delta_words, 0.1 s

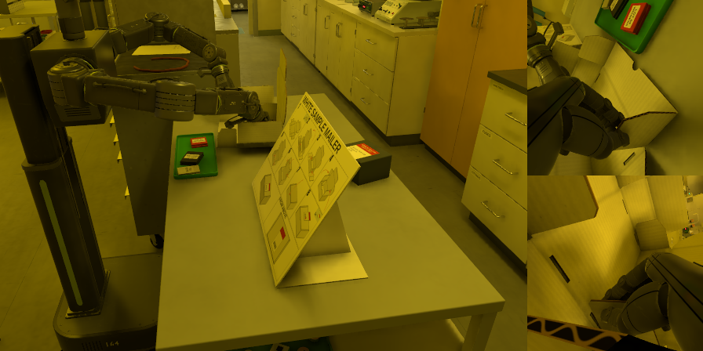R -7 589 1318, 45 89 3, -7 0 100, 0, tips 13 33 104, 20 43 106, 5 42 105, -9 36 47, -18 35 43. L -140 556 1534, 32 95 2, -7 0 100, 0, tips 13 -34 104, 20 -43 105, 5 -43 104, -8 -35 48, -18 -35 44. Base. Camera 621, -1 49 87, 100 2 0

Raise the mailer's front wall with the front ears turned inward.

R right 1 down 4 tipleft 1t507538474i493476486m498485491r500500500l500500500 L right 10 down 1 away 1 tipnear 1 tipleft 12t506462473i494521487m499518490r499499499l500499499 B500500500
